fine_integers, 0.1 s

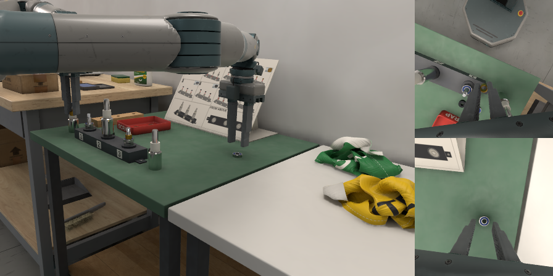R 749 -306 49, 1 0 -100, 2 -100 0, 40. L 443 120 92, 0 0 -100, -59 81 0, 16. Base. Camera 47 -940 323, 65 71 -28, 74 -67 4
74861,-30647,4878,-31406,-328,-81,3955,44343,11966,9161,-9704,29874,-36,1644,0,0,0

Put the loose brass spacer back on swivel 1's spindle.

74878,-30684,4843,-31397,-327,-76,3955,47579,9637,11550,-12594,28774,42,27,2,-14,-3
